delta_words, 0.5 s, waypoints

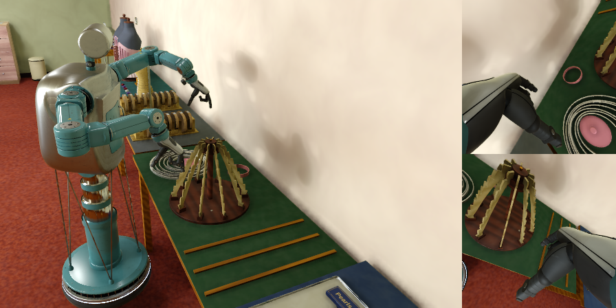R -216 650 1200, -26 97 0, 95 25 18, 72, tips 15 -12 123, 15 106 124, 6 43 74. L -143 595 1810, -14 99 9, -98 -12 -15, 72, tips 15 12 123, 16 -105 123, 6 -43 75. Base. Camera 950, 2 44 90, 100 -4 0

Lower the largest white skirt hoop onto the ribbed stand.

R right 1 near 1 tipaway 0 open 1t500500500i500500500m500501500 L right 1 near 1 tipaway 0 open 1t500499500i500500501m500500500 B467584494
